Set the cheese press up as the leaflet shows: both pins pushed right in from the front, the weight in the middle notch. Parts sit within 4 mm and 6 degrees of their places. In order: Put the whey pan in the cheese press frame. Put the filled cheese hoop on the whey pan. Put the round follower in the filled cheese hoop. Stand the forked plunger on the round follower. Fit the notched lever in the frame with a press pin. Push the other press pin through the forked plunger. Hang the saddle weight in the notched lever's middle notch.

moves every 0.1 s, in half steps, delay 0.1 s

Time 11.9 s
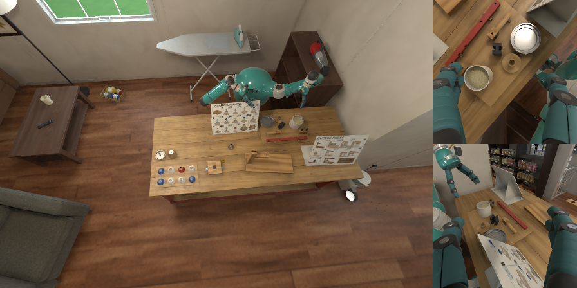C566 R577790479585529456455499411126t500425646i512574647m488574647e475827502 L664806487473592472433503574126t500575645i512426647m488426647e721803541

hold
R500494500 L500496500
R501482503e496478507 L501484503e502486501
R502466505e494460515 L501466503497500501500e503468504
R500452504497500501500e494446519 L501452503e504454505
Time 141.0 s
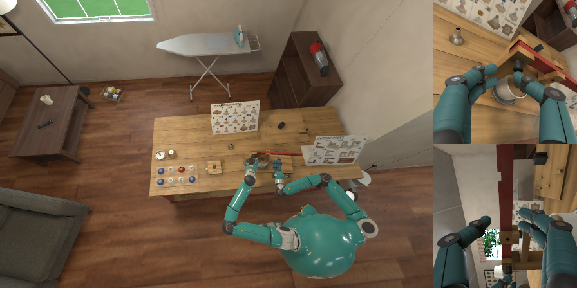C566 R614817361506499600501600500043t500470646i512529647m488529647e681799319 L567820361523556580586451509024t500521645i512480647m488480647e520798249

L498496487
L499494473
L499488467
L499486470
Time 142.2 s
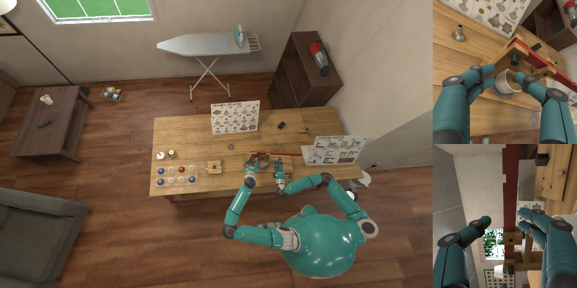C566 R615815360506499600502600501043t500470646i512529647m488529647e682798320 L567816356524557578585449511031t500524645i512477647m488477647e519791244

R562424497500504494500e530352499 L502438528468502470500
R578422503500508497500e543364492 L499440517462504468500
R586430510497512500500e553388490 L498446509459504468500
R592442518497512503500e557402485 L494456500458502472500
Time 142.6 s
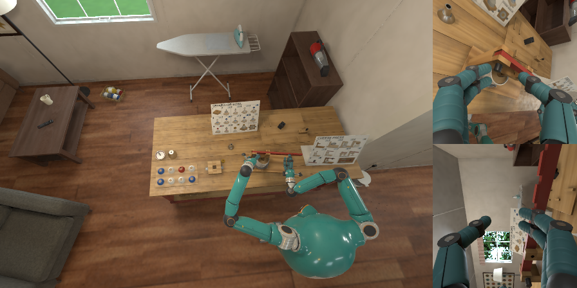C566 R630798360509498600505600501043t500470646i512529647m488529647e689772320 L567802361541568561572435524042t500530645i512471647m488472647e522794259

R594450525500512506500e562408479 L491460495457500474500
R596452529502510507500e565408469 L488462490455500475500
R598454530500508506500e572414464 L489470485453498479500
R593450526497500503500e592432468 L490478484451496480500
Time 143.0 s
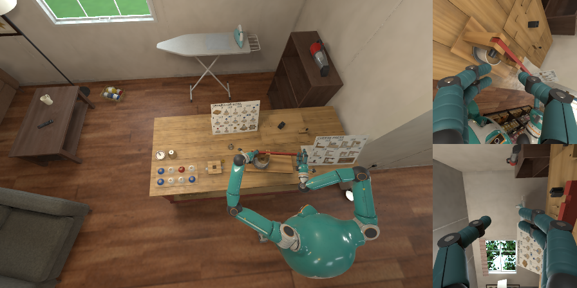C566 R651787365516498599501600502043t500469646i512529647m488529647e702751316 L565794359556575536559434546042t500530645i512471647m488471647e528791273

R584442518499490502500e612448469 L489482483453496484500
R565444510498486499500 L490488487462496489500
R543454502500486497500 L493494489472496492500
R518474500500490497500 L495500493485498496500
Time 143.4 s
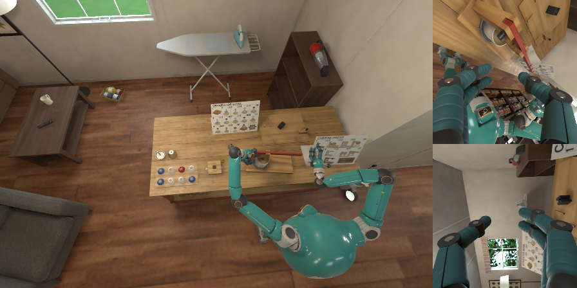C566 R667776368509499600501600501043t500469646i512529647m488529647e724739308 L564790355563576514551445567042t500530645i512471647m488471647e535785283

L496500499496498499500
hold
hold
hold
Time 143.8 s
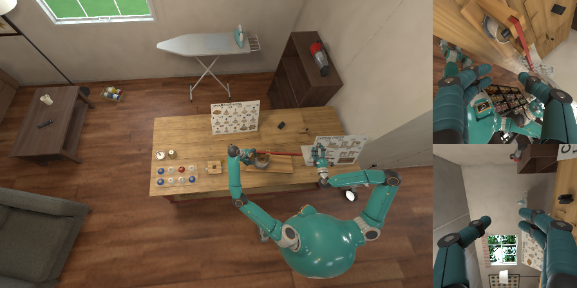C566 R668774368506499600502600501043t500469646i512529647m488529647e730738306 L563790355564576512549448569042t500530645i512471647m488471647e536784285

B502498498
B505494495
B509489492
B512484489
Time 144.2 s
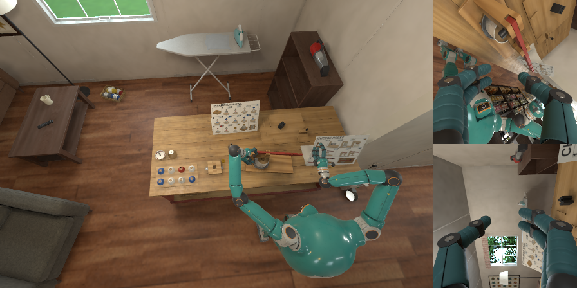C566 R670773369507499600502600501043t500469646i512529647m488529647e731738307 L565790357564576512550447569042t500530645i512471647m488471647e537784286

B515480486
B518477483
B521473480
L502500501 B523470477
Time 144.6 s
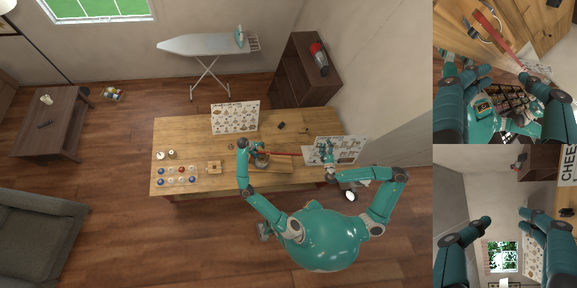C566 R685773376511499599502600501043t500469646i512529647m488529647e742738311 L579790369565576509553447566042t500530645i512471647m488471647e547784298

B525467475
B527465474
B528463473
B528462472
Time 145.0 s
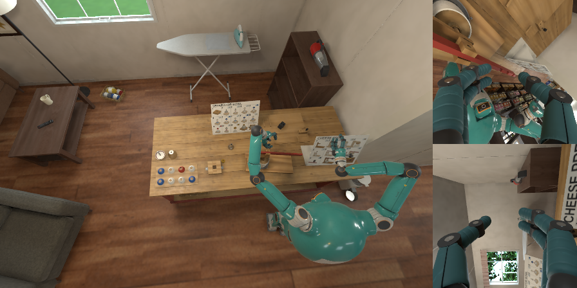C566 R710774386519499598502600501043t500469646i512529647m488529647e760738317 L604790387565576504558447562042t500530645i512471647m488471647e565784318

B529462471
B529462471
B529462472
B528463473
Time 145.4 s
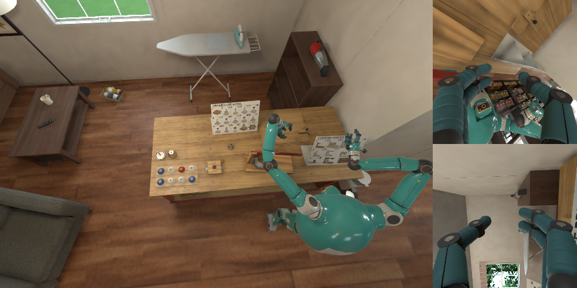C566 R738774395527499596502600500043t500469646i512529647m488529647e783738321 L633790405565576498563448557042t500530645i512471647m488471647e588784340

B527464474
B526466475
B524469477
B521473479
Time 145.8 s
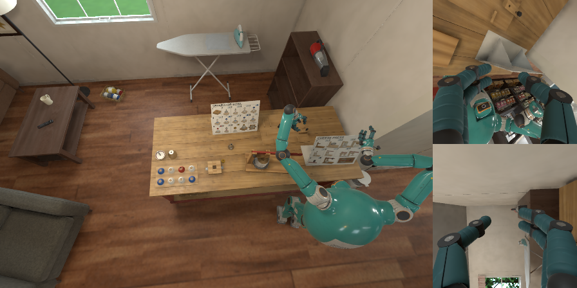C566 R765774401535499594502600500043t500469646i512529647m488529647e804738324 L661790419565576493568448552042t500530645i512471647m488471647e612784358

B519476482
B516479485
B513483488
B509488490
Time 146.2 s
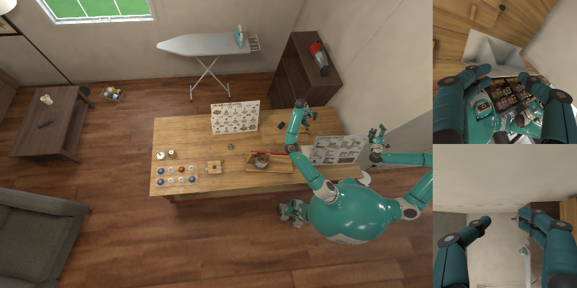C566 R782774404539499592502600500043t500469646i512529647m488529647e819738325 L678790427564576490570448549042t500530645i512471647m488471647e629784370

B506493494
hold
hold
hold
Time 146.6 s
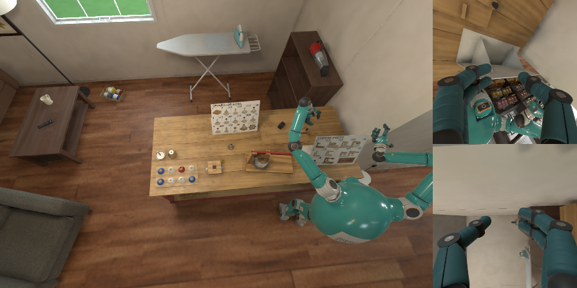C566 R788774405541499591502600500043t500469646i512529647m488529647e824738325 L685790430564576488571448547042t500530645i512471647m488471647e635784374

hold
hold
hold
hold
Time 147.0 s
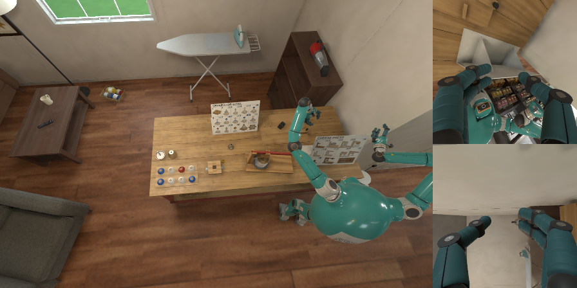C566 R788774405541499591502600500043t500469646i512529647m488529647e824738325 L685790430564576489571448547042t500530645i512471647m488471647e634784373

hold
L495500496487498502500
L491500495475494506500e520478509
L491504497470492506500e523472508
L491506497468490506500e520464505
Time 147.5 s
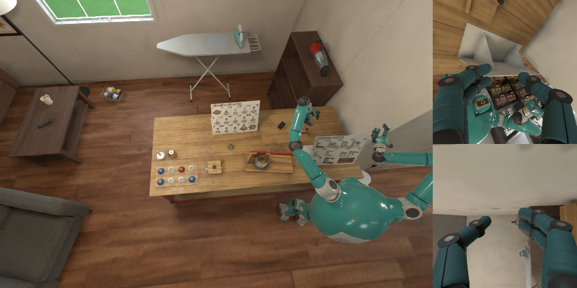C566 R788774405541499591502600500043t500469646i512529647m488529647e824738325 L684790429563576484571451551042t500530645i512471647m488471647e637782375

L491512497470488508500e516458502
L490518499471486511500e518462502
L494522500470484513500e522468504
L500548506466476518500e522492510
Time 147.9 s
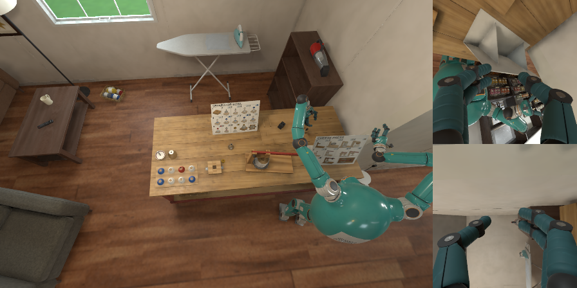C566 R788774405541499591502600500043t500469646i512529647m488529647e824738325 L682792428561574472568469566042t500530645i512471647m488471647e641774375

L507576515462464523500e518518515
L519592526469458523500e507530511
L525598530478456520500e496532505
L533600533488458515500
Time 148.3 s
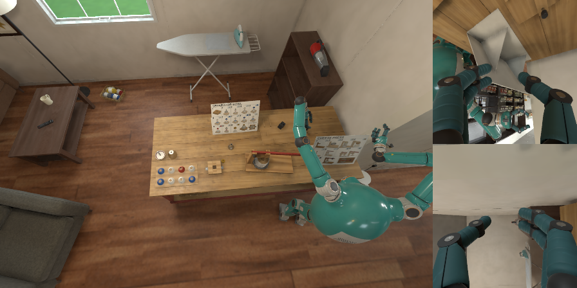C566 R788773405541499591502600500043t500469646i512529647m488529647e824738325 L684807431557575466551500586042t500530645i512471647m488471647e644776377

L536592536498460512500
L539594539502462511500
L540590542507462509500
L542588542510462508500
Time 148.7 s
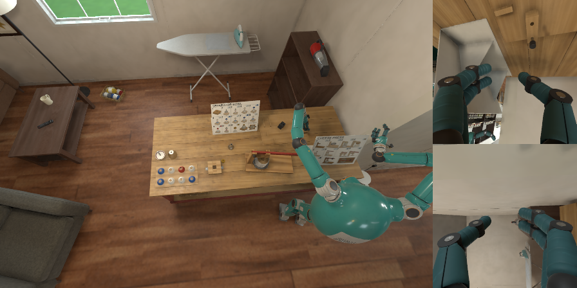C566 R788774405541499591502600500043t500469646i512529647m488529647e824738325 L690825438558578477526509596042t500530645i512471647m488471647e642783378

L540584542511464506500
L534568535509470503500
L527550526510478501500
L516528516506488500500
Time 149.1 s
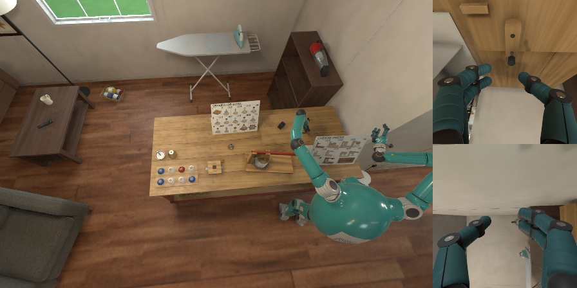C566 R788774405541499591502600500043t500469646i512529647m488529647e824738325 L700845448557582499497504600042t500530645i512471647m488471647e642789378

hold
L499500502502498501500
hold
hold
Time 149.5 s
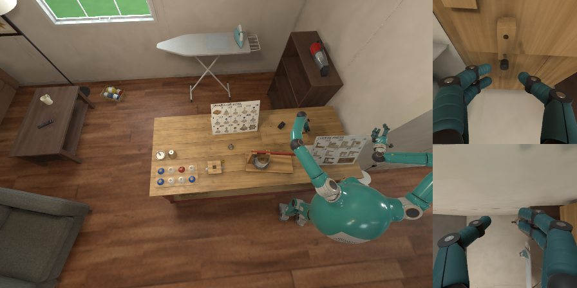C566 R788774405541499591502600500043t500469646i512529647m488529647e824738325 L702849450557582504491501600042t500530645i512471647m488471647e642790378

Re507510505 L509514499t500498501i500503500m500503500e495510507
L517528500t500496501i500505500m500505500e500518511
L521536501t500495500i500505500m500505500
L522518504t500494500i500505500m500505500
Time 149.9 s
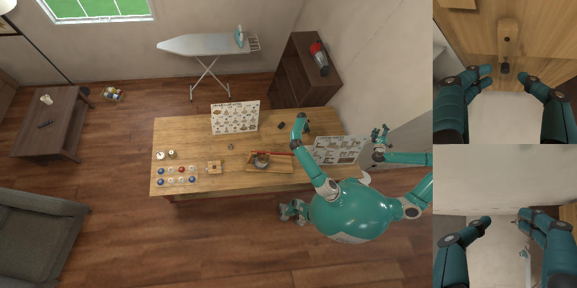C566 R788775405541500591502600499043t500470646i512529647m488529647e825739327 L704854449556583504491501600038t500528646i512473647m488473647e642793379

L520528498t500494500i500505500m500505500
L515526499t500494500i500505500m500505500
L508514501t500494500i500505500m500505500
Lt500494500i500505500m500505500
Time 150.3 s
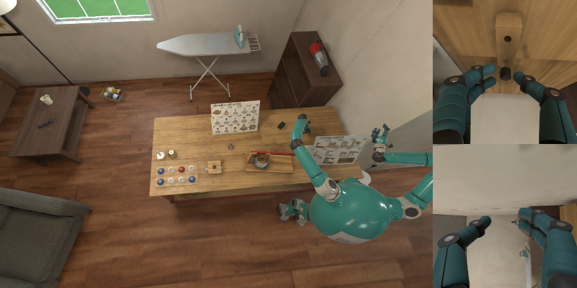C566 R788774405541499591502600500043t500469646i512529647m488529647e825739326 L708858450556582504491501600025t500521646i512479647m488479647e644795381

Lt500494500i500505500m500505500
Lt500494500i500505500m500506500
Lt500494500i500505500m500506500
Lt500500499i500501500m500506500
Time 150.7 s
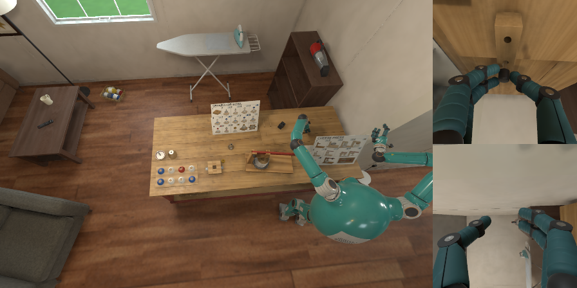C566 R788774405541499591502600500043t500469646i512529647m488529647e825739326 L708858450556582505491501600013t500515646i512485647m488485647e644795381

L500500500t500500499m500503499
Lt500490496i500508497m500506497
Lt500481492i500513495m500510495
Li500513495
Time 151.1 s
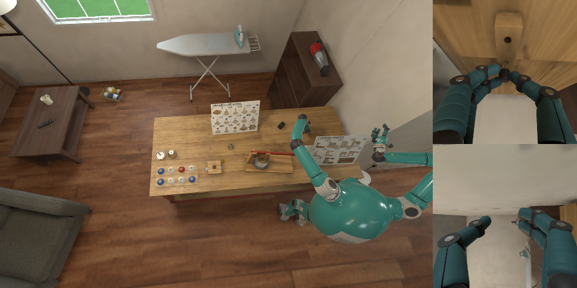C566 R788774405541499591502600500043t500469646i512529647m488529647e825739326 L708858450556582505491501600011t500515646i512485647m488489647e644795381

L500498500
L500486500i500514494
L500472500
L500458500i500515494m500510496
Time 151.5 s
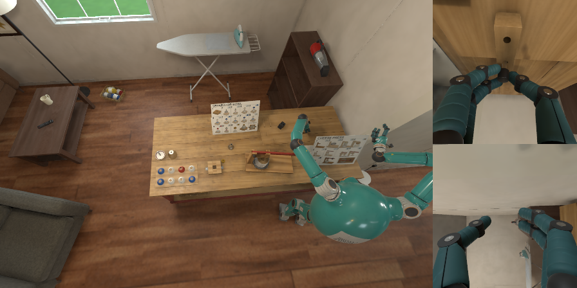C566 R788774405541499591502600500043t500469646i512529647m488529647e825739326 L708858450556583504491501600008t500512645i512485647m488490646e644795381

L501454498
L502456501t500483492i500516494
L502466501t500481491i500518493m500511495
L500480500498500499500
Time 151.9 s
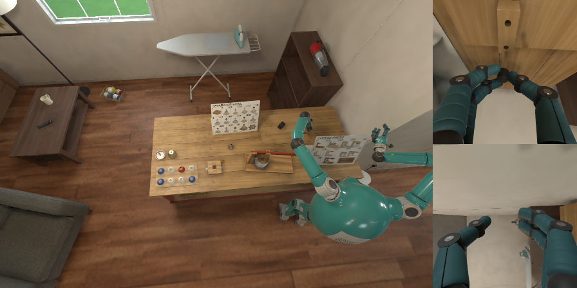C566 R788774405541499591502600500043t500469646i512529647m488529647e825739326 L708848450556582505491501600007t500512645i512485647m488491646e644790380

hold
Li500519492
hold
L497500503502500501500t500487494i500516493m500508497
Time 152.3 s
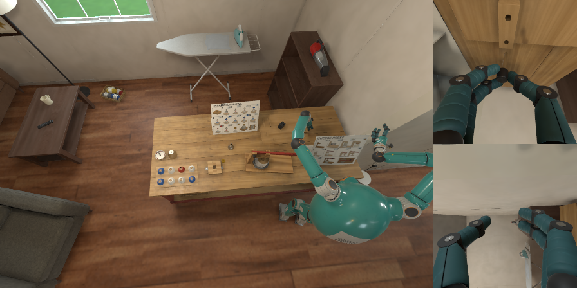C566 R788774405541499591502600500043t500469646i512529647m488529647e825739326 L708846450557582504491501600006t500511645i512485647m488491646e644789380

L486492516510496501500
L471484534519492500500
L456474552530488500500
L446468564539484499500
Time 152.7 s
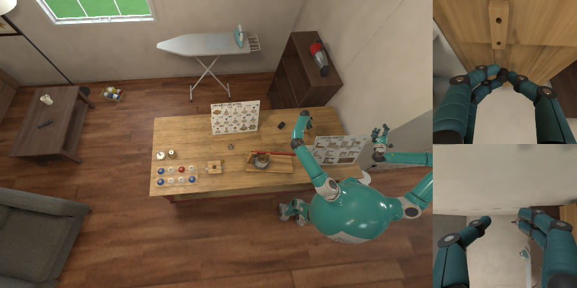C566 R788774405541499591502600500043t500469646i512529647m488529647e825739326 L705844454556582512488494599007t500511645i512485647m488490646e642788379

L438460567543482498500
L437456565545482499500t500486493i500517493
L435450558545482499500
L435444551544484496500t500485493i500518492m500509496
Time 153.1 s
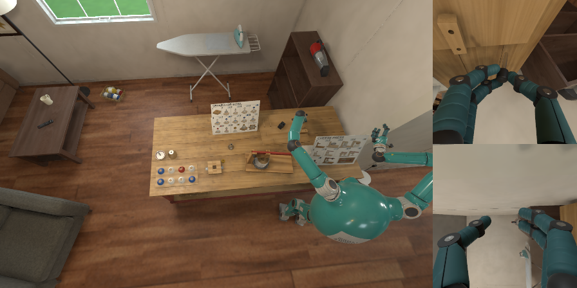C566 R788774405541499591502600500043t500469646i512529647m488529647e825739326 L693836469553573542476465591007t500511645i512485647m488491646e634787374

L433438544544484494500
L434434538545484493500
L434424525545486493500t500484493i500519492m500510496
L434422513543488492500t500483492i500520491m500511495
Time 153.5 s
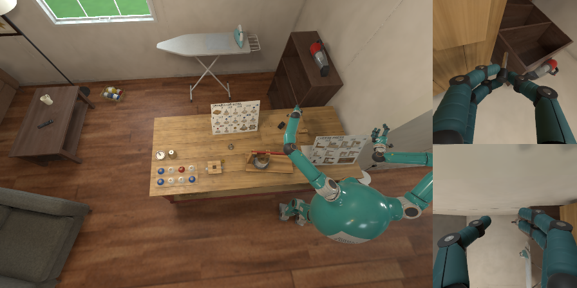C566 R788774405541499591502600500043t500469646i512529647m488529647e825739326 L678822479549552570464439571006t500511645i512485647m488491646e626786368

L435416498542490489500
L440418485540492489500
L447424475536496489500t500482491i500521491
L456434468529498491500t500481491m500511495
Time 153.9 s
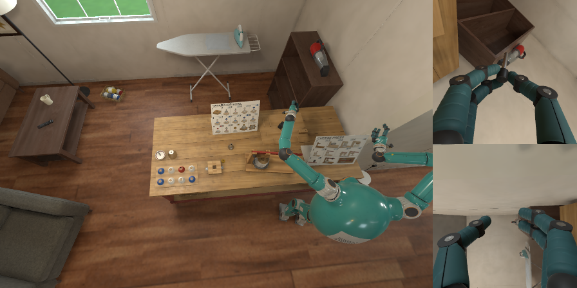C566 R788774405541499591502600500043t500469646i512529647m488529647e825739326 L664803480546524586454424546006t500511645i512485647m488491646e616786358

L462442463524498492500i500522490
L467444461522500493500
L469450455521502495500
L471452450518502496500
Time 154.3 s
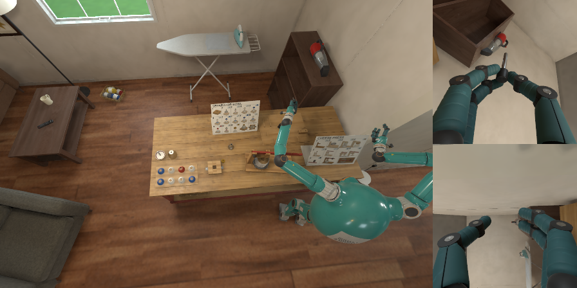C566 R788774405541499591502600500043t500469646i512529647m488529647e825739326 L656790473545505589449420531006t500511645i512485647m488491646e609791349

L470454447518502496500
L470454441518502498500
L470460434515502499500
L471460426516502502500
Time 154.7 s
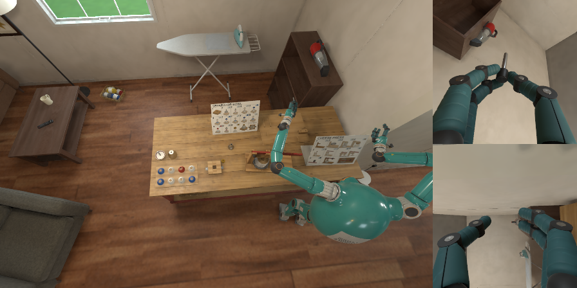C566 R788774405541499591502600500043t500469646i512529647m488529647e825739326 L649780461546492588447418521006t500511645i512485647m488491646e602796338

L468462417516502502500
L467466408515502505500
L467472401514504509500
L466480397512502513500
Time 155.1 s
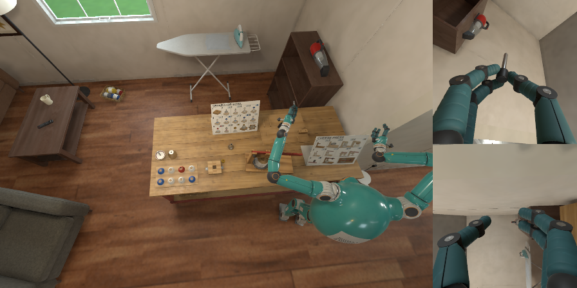C566 R788774405541499591502600500043t500469646i512529647m488529647e825739326 L643772443548484586449415512005t500510645i512485647m488492645e597801323

L465488394511502517500
L467496395510502520500e495532407
L467504395508500524500e501532407
L466514397508498530500
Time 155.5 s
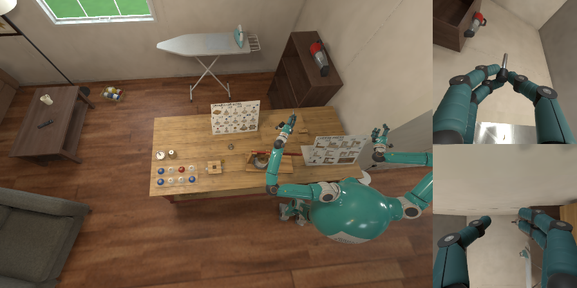C566 R788774405541499591502600500043t500469646i512529647m488529647e825739326 L635769421551483584461408505005t500510645i512485647m488492645e594807303

L464522398507498534500
L463530400504498535500
L464538403503496539500
L463546406502496543500t500482491i500523489m500509496
